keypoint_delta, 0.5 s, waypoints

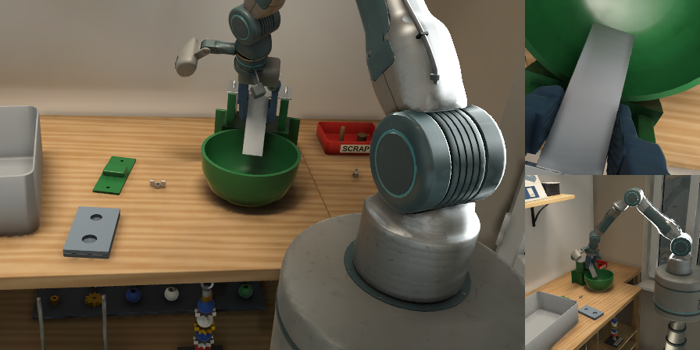R 23 601 1300, 1 94 33, -100 0 5, 43. Base. Camera 741, 5 50 86, 100 -9 0

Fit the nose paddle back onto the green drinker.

R501501500514501499484501500 B500500500
